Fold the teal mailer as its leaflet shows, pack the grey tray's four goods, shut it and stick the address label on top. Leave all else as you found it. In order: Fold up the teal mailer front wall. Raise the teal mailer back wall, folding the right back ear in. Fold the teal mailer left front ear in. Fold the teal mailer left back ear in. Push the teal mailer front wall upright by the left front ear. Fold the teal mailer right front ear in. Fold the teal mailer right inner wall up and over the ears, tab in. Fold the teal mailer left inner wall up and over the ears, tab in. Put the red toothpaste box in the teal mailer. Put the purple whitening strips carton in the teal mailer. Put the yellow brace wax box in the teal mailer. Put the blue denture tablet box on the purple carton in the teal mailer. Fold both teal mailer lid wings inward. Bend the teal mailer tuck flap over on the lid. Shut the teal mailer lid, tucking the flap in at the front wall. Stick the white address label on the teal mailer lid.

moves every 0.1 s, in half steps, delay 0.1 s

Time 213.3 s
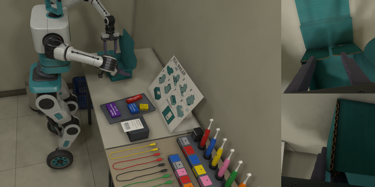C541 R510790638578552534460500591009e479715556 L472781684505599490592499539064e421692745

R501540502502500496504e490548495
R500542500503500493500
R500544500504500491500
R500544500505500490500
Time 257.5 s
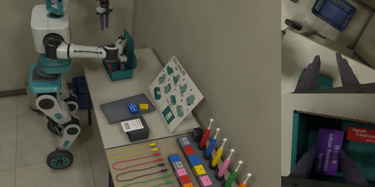C541 R493796647500600500462500593067e481707576 L456749726500600500561500579039e390692759

R500444500e503464493
R500420500e500448493
R501404497 Le496492500
R506404480500502500500
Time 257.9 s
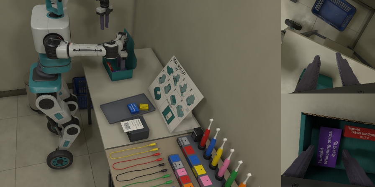C541 R494782647500600500462500593070e481697574 L456749726500600500561500579039e390692759

R516418457500504500500
R525454430498510501500
R533484409498516501500
R537498401500516500500
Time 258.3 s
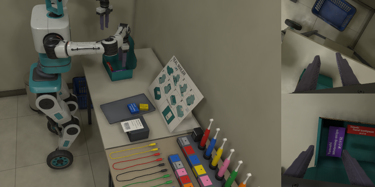C541 R498767635500600500467500595070e480692560 L456749726500600500561500579039e390691759

R539500400500514500500
R542502401498514501500e483500423
R546502403498516501497e481500432
R551500407498516501500e481500443
